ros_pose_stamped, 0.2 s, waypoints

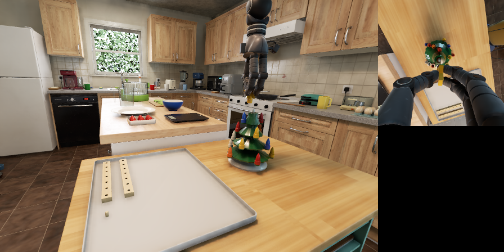R 678 -337 285, -5 4 -100, -76 65 6, 4, tips 0 -14 175, 15 12 177, -15 12 177. Base. Camera 370 261 318, 69 -67 -26, -69 -72 3
pose: {position: {x: 0.6781, y: -0.3370, z: 0.2849}, orientation: {x: 0.416, y: -0.909, z: -0.026, w: 0.014}}
gripper: {position: 0.0035}
thumb: {thumb_x: 0.0000, thumb_y: -0.0143, thumb_z: 0.1752}
index: {index_x: 0.0152, index_y: 0.0116, index_z: 0.1773}
middle: {middle_x: -0.0152, middle_y: 0.0119, middle_z: 0.1773}
base: {forward: 0.0000, left: 0.0000, turn_left: 0.000}

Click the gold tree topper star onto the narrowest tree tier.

pose: {position: {x: 0.6774, y: -0.3407, z: 0.2818}, orientation: {x: 0.417, y: -0.908, z: -0.025, w: 0.015}}
gripper: {position: 0.0000}
thumb: {thumb_x: 0.0000, thumb_y: 0.0107, thumb_z: 0.1627}
index: {index_x: 0.0152, index_y: -0.0087, index_z: 0.1679}
middle: {middle_x: -0.0152, middle_y: -0.0066, middle_z: 0.1683}
base: {forward: 0.0001, left: 0.0000, turn_left: 0.000}
